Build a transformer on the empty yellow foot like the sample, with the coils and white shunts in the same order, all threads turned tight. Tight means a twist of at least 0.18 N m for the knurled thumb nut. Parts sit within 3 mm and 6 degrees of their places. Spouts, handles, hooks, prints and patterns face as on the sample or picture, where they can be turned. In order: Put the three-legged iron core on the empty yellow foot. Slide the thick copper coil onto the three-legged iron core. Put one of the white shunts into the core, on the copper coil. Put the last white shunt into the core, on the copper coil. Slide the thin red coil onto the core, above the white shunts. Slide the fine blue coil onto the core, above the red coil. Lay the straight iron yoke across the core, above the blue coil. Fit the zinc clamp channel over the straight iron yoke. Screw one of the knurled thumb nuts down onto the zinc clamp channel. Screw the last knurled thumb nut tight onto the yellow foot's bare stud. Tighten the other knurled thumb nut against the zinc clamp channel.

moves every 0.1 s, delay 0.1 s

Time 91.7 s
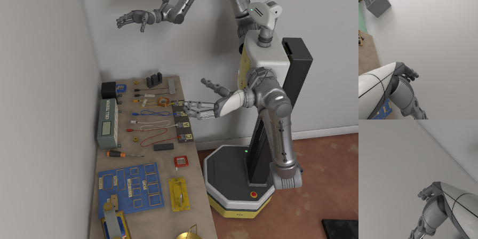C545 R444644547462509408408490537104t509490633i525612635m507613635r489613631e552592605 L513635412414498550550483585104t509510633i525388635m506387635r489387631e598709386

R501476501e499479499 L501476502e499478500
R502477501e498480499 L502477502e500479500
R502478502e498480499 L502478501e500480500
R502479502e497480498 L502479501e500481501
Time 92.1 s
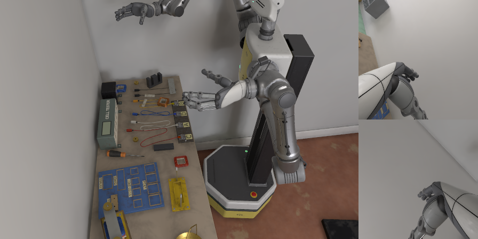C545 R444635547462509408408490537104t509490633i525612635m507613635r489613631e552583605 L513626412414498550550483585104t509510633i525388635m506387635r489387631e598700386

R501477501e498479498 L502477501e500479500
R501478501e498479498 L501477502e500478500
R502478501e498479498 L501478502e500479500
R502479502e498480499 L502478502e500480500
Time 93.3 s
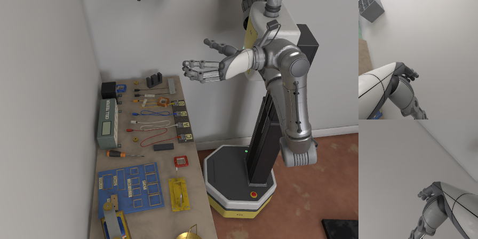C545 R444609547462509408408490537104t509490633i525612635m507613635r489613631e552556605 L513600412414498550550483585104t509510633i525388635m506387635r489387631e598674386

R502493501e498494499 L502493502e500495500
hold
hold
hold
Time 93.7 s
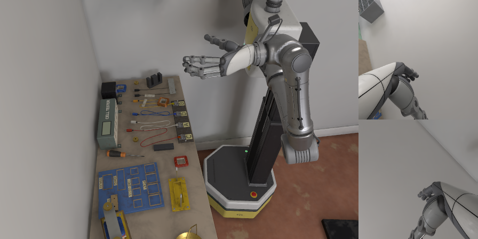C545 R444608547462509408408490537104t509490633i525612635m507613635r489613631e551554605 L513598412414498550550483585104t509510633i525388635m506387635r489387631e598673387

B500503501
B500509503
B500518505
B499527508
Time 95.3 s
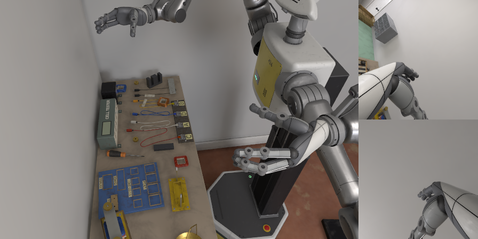C545 R448607454475509404403490524104t509490633i525612635m507613635r489613631e546554528 L536598331407498537537483591104t509510633i525388635m506387635r489387631e624673318

B499539512
B499531509
B499523507
B499515505
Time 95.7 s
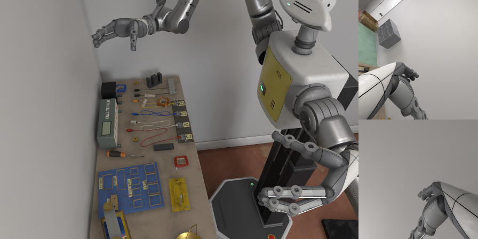C545 R451607435478509403403490521104t509490633i525612635m507613635r489613631e546555512 L542598314406498535535483592104t509510633i525388635m506387635r489387631e630672304

hold
hold
hold
hold
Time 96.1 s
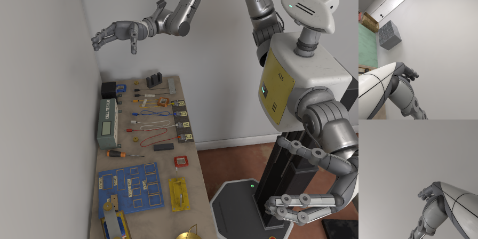C545 R451607434478509403403490521104t509490633i525612635m507613635r489613631e546555510 L543598314406498534534483592104t509510633i525388635m506387635r489387631e631672303

hold
hold
hold
hold
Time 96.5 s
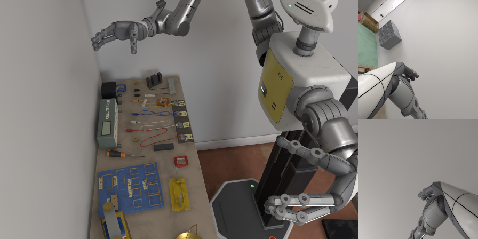C545 R451607433479509403403490520104t509490633i525612635m507613635r489613631e546554509 L543598313406498534534483592104t509510633i525388635m506387635r489387631e631673303

hold
hold
hold
hold
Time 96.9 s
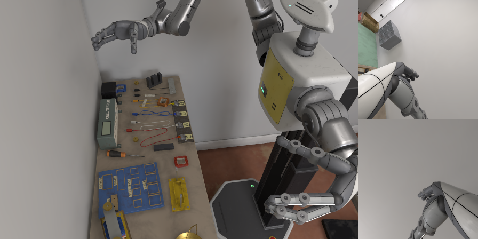C545 R451607434479509403403490521104t509490633i525612635m507613635r489613631e546554510 L543598314406498534534483592104t509510633i525388635m506387635r489387631e631673303

R502501498500499500500
R502505496500498499500
R502510494500497497500
R502514492499495496500
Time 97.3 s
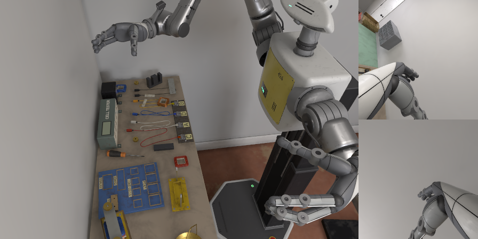C545 R451610431481510402402492518104t509490633i525612635m507613635r489613631e544556510 L543598313406498534534483592104t509510633i525388635m506387635r489387631e631673303

R502518489499493495500
R503521487499492494500
R505524484499491494500
R507526482499490493500
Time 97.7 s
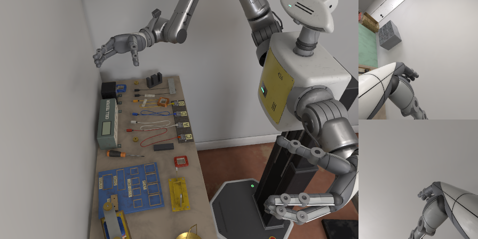C545 R453619425493509401400500507104t509490633i525612635m507613635r489613631e536561512 L543598313406498534534483592104t509510633i525388635m506387635r489387631e631673303

R508528481498489492500
R509528482497488492500e468529514
R509529484497488492500e467533516
R509528485497488492500e467537517
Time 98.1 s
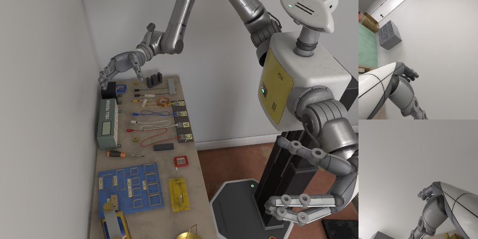C545 R456631416510506401401512490104t509490633i525612635m507613635r489613631e524572517 L543598313406498534534483592104t509510633i525388635m506387635r489387631e631673303

R510527487496487492500e468541518
R510525489495488493500e469544520
R509523493494489494500e470549523
R507521497494490494500e473552525
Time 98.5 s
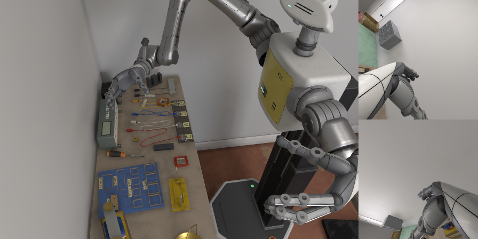C545 R461641411527497404406521473104t509490633i525612635m507613635r489613631e511590526 L543598313406498534534483592104t509510633i525388635m506387635r489387631e631673303

R504520503494491495500e477555527
R501519508494492496500e481558528
R497518514494494497500e486560531
R493518519494496498500e491562532
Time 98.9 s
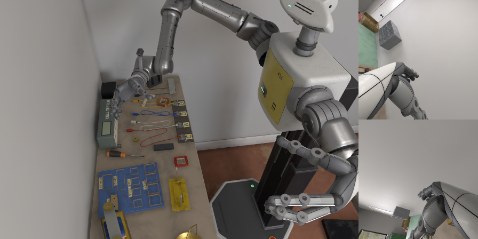C545 R461649413538487408411524460104t509490633i525612635m507613635r489613631e504612538 L543598313406498534534483592104t509510633i525388635m506387635r489387631e631673303

R490519525495499500500e496562532
R488522532497501501500e502563534
R487525537498503502500e508562535
R488530539500504503500e513559532 Le500499500
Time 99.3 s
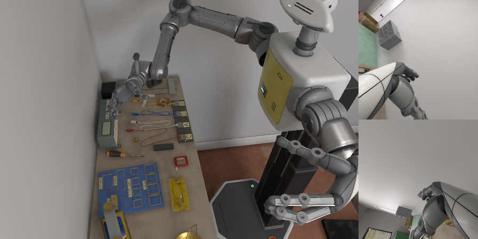C545 R456658425538484409411521460104t509490633i525612635m507613635r489613631e504637553 L543598313406498534534483592104t509510633i525388635m506387635r489387631e631673303

R491535539504505506500e517558530
R496541537508505509500e521555528
R501548536512506513500e525552527
R506552534516506515500e528551524
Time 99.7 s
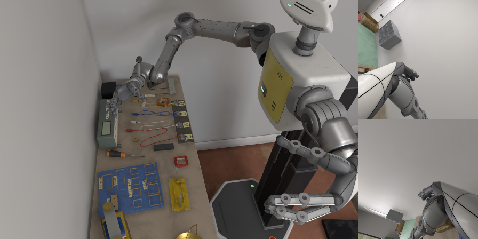C545 R453676440531499405406514469104t509490633i525612635m507613635r489613631e513660565 L543598313406498534534483592104t509510633i525388635m506387635r489387631e631673303

R508552535519507517500
R508552539521508518500
R506550543522508518500
R504548548523510518500
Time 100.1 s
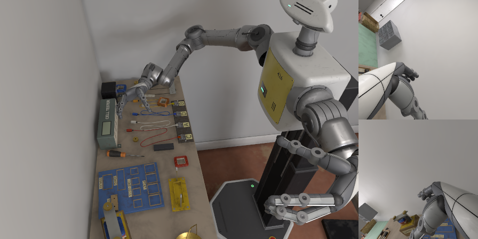C545 R454700456516534407402497482104t509490633i525612635m507613635r489613631e528680575 L543598313406498534534483592104t509510633i525388635m506387635r489387631e631673303

R502544553524511517500
R501540558524512515500e541528516
R502535562525513514500e542525515
R504531565525513512500e542522514
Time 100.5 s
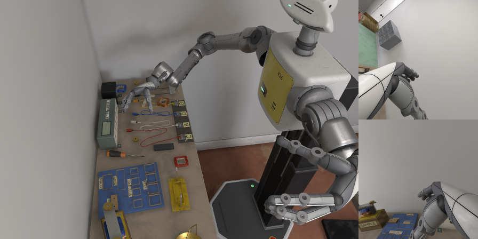C545 R454718481490566425402479495104t509490633i525612635m507613635r489613631e546692583 L543598313406498534534483592104t509510633i525388635m506387635r489387631e631673303

R505526567525514511500e541517513
R507521567525514510500e540514511
R509516566524513508500e538511510
R512512564523513507500e536508509
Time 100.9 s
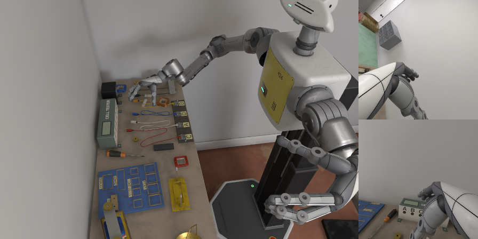C545 R455728511467584458406465504104t509490633i525612635m507613635r489613631e564698588 L543598314406498534534483592104t509510633i525388635m506387635r489387631e631673303

R513508560521512506500e533505508
R514504556520512505500e530504507
R515501550518511504500e527503505
R515499544516509503500e523501504
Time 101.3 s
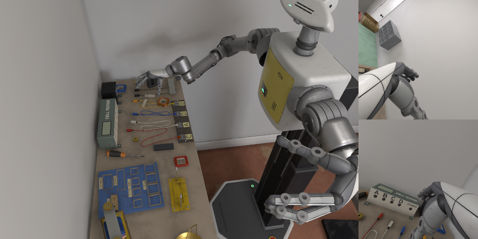C545 R461731537455589490411456508104t509490633i525612635m507613635r489613631e578699591 L543598314406498534534483592104t509510633i525388635m506387635r489387631e631673303

R514498538514508503500
R512497532512507502500
R510497525509506502500
R508497518507504501500e509501501
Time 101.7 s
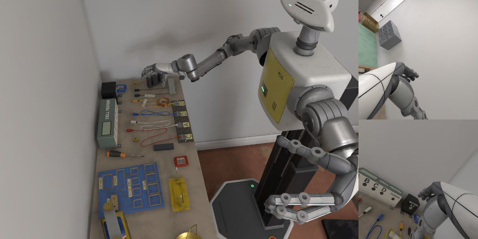C545 R466730552452587510413452509104t509490633i525612635m507613635r489613631e585698593 L543598314406498534534483592104t509510633i525388635m506387635r489387631e631673303

R506498511505503500500
R503499505
hold
R501500501
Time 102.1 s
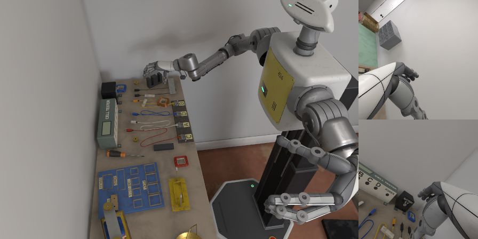C545 R467729555453587515413451510104t509490633i525612635m507613635r489613631e587699593 L543598314406498534534483592104t509510633i525388635m506387635r489387631e631673303

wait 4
R502499500
hold
hold
hold
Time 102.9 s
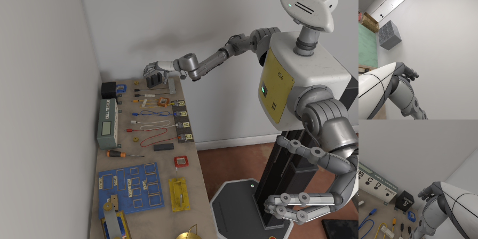C545 R467729555453587515413451509104t509490633i525612635m507613635r489613631e587698593 L543598314406498534534483592104t509510633i525388635m506387635r489387631e631673303

L501499502
L499499506500502500500
L496499513501506501500
L493499522503511502500e499500500
L491499531505515503500e500500500
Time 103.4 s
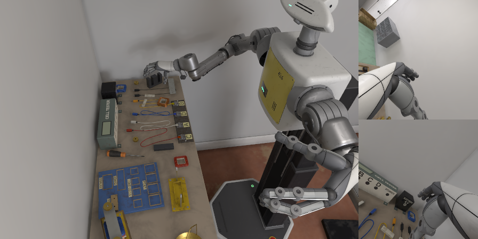C545 R467729555453587515413451510104t509490633i525612635m507613635r489613631e587698593 L541598319409496542542481589104t509510633i525388635m506387635r489387631e630673303

L490498539506518503500e499498499
R501499501 L491496546509522503500e497499498
L493494550513526504500e496499499
L497491551518528504500e496500499
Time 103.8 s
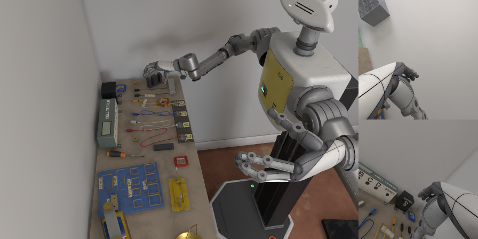C545 R467729555453587515413451510104t509490633i525612635m507613635r489613631e587698593 L537596338426485566567474569104t509510633i525388635m506387635r489387631e629672302

L500487550523530503500e495498499
L503483544528531502500e495499499
L504479534534530501500e495500499
L501476519540527498500e494500499
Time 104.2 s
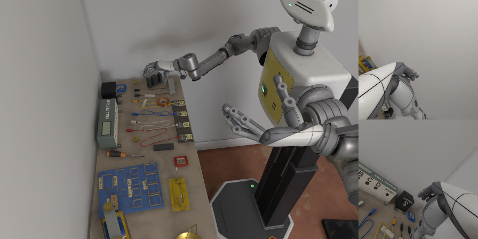C545 R467729555453587515413451510104t509490633i525612635m507613635r489613631e587698593 L539588357459454578588458521104t509510633i525388635m506387635r489387631e628671302

L494474503546525494500e493500499
L483478486550521490500e493499499
L469489469553516485500e494500499
L454505455556511480500e495500499
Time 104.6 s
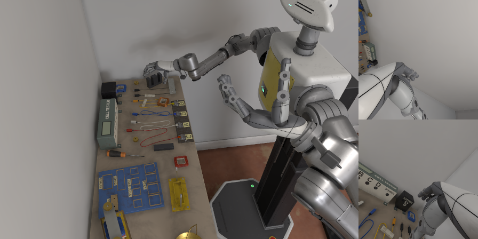C545 R467729555453587515413451510104t509490633i525612635m507613635r489613631e587698593 L532578351468415541579452462104t509510633i525388635m506387635r489387631e625670301

L441527446557506474500e496499499
L432554443556501468500e497499499
L431581445554497463500e498497499
L437607453550493458500e498497499
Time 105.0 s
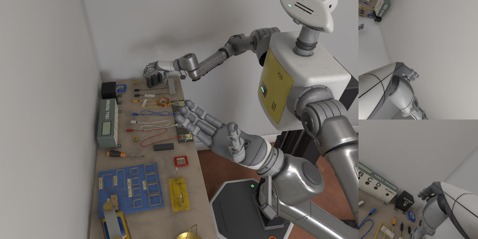C545 R467729555453587515413451510104t509490633i525612635m507613635r489613631e587698593 L503598326434429477559469426104t509510633i525388635m506387635r489387631e623670301

L449628463546491454500e498496499
L467637477541490453500e496496499
L486629490538491455500e495494498
L499609500536492460500e493492497
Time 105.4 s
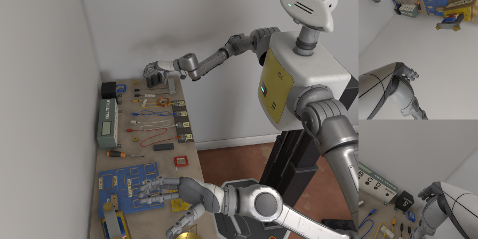C545 R467729555453587515413451510104t509490633i525612635m507613635r489613631e587698593 L486655313417505445554481418104t509510633i525388635m506387635r489387631e622671301

L504581507533493466500e487493497
L505556513531494472500e484494497
L504539517528495478500e482496498
L504527518525496482500e484496498
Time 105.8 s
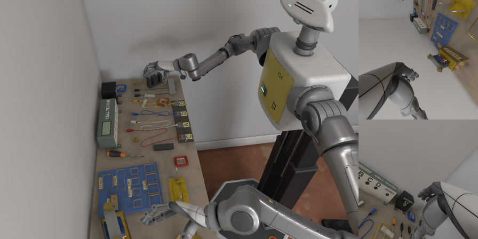C545 R467729555453587515413451510104t509490633i525612635m507613635r489613631e587698593 L488685318435560453556496418104t509510633i525388635m506387635r489387631e617670300

L504519518522497484500e484498499
L505513518518498486500e486498499
L505509517515498489500e489498499
L505506513511499491500e491498499
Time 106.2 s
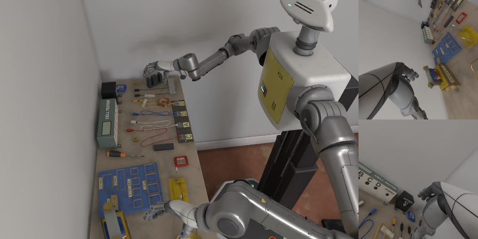C545 R467729555453587515413451510104t509490633i525612635m507613635r489613631e587698593 L490693326451582470560506420104t509510633i525388635m506387635r489387631e612670300

L504503509508499494500
L502501505504500497500
hold
hold
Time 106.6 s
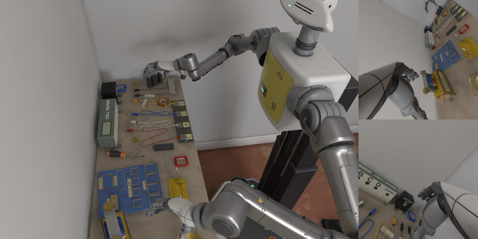C545 R467729555453587515413451510104t509490633i525612635m507613635r489613631e587698594 L491694329456587476561508421104t509510633i525388635m506387635r489387631e610669300

hold
hold
L502499501
L503498501
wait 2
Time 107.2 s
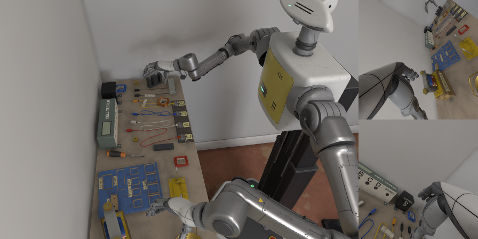C545 R467729555453587515413451510104t509490633i525612635m507613635r489613631e587698594 L492694329456587476561508421104t509510633i525388635m506387635r489387631e610669300

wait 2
Rr500498500
Rr499473500
Ri501500500r499442481
Rr500438454
Rr501463446
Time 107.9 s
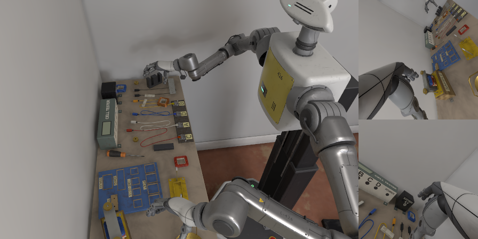C545 R467729555453587515413451510104t509490633i525612635m507613635r487567622e587698593 L492694329456587476561508421104t509510633i525388635m506387635r489387631e610669300

Rr502488464
Rr501498487
Rr501499493
R501500502t501504501i500497501m500498500
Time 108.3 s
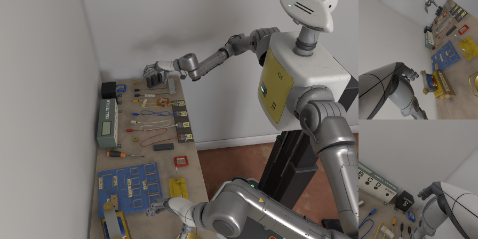C545 R467729555453587515413451510104t509490633i526612635m507613635r489543576e587698593 L492694329456587476561508421104t509510633i525388635m506387635r489387631e610669300

R500501507499502500500t501507501i500494501m500494500
R499502514498506499500t502510500i500491500m500491500
R497504525496511498500t502510500i500490500m500490500
R495506534494514497500t502510500i500491499m500490500
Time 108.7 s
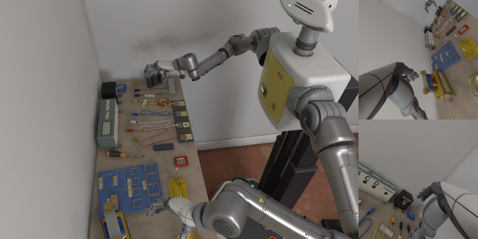C545 R467730559455588516413452515089t510499634i526603636m506605635r490543571e587699593 L492694329456587476561509421104t509510633i525388635m506387635r489387631e610669300

R495509540493516496500t502510500i500491500m500489500e494500499
R495509541494517495500t502510500i500490500m500489500e491498500
R495510540494517494500t502511500i500490500m500489500e488498499
R494511538493516493500t502510500i500489500m500489500e486499498
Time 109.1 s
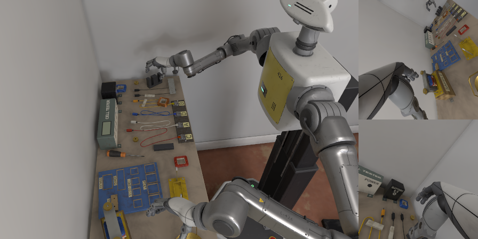C545 R464734576465592517417461540064t512512634i526591636m506592635r490543571e584699593 L492694329456586476561509421104t509510633i525388635m506387635r489387631e610669300

R494512537493515492500t500504500i500498500m500498500e483498498
R495513536493515491500t501518497i499491499m500491498r500501498e481498498
R495514534493515491500t500499500i500498500m500498500r499500500e479497498
R495514533492514490500t499500500i500498500r500500501
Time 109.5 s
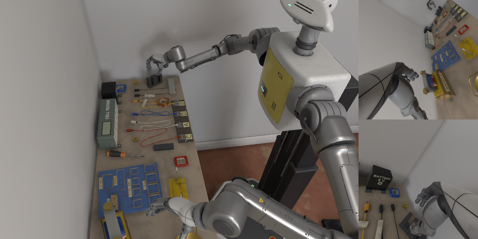C545 R462740591479597512424476561040t515525633i525582635m506582634r490544570e578698592 L492694329456587476561508421104t509510633i525388635m506387635r489387631e610669300

R495515532492513489500t499494501i500501500m500501501
R495515530493513490500
R497516523495510493500
R498514515497506495500
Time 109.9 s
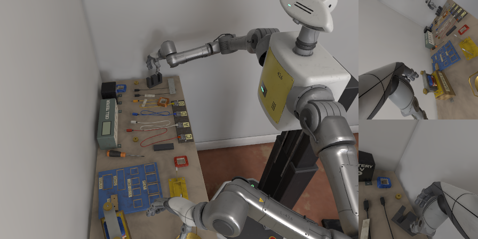C545 R460748603495600503435494576045t514521634i525581635m506582635r490543571e568697590 L492694329456586476561508421104t509510633i525388635m506387635r489387631e610669300

R500509507499503498500
R501503502
hold
hold
